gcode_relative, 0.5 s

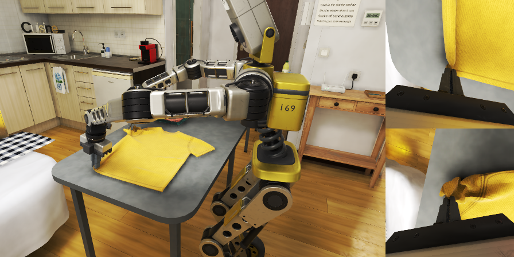R 642 -143 41, 33 -6 -94, -87 -41 -28, 4. L 604 204 34, 20 -4 -98, -96 17 -20, 3. Base. Camera 45 860 545, 23 -88 -41, -97 -26 2

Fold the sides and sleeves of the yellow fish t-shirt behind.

T1 G91 G1 X-0.8 Y-0.6 Z2.6 A0.5 B-0.1 C-1.2 S3.9
T2 G91 G1 X-1.0 Y-0.3 Z0.0 A-0.1 B-0.2 C0.0 S0.0
